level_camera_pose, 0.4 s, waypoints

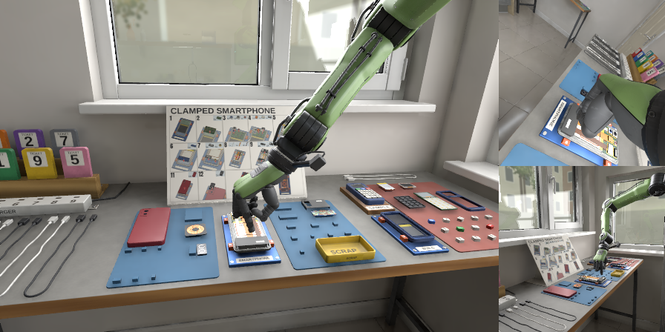R 12 313 531, 0 100 0, -99 0 -16, 0, tips 23 45 81, 17 48 125, 6 44 74, -10 40 66. Base. Camera 375, 1 32 95, 100 -2 0
R503578383500600500401500484000t500500500i500500500m500500500r500500500 B500500500

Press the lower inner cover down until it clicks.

R504579384500600500401500484000t498500500i500499500
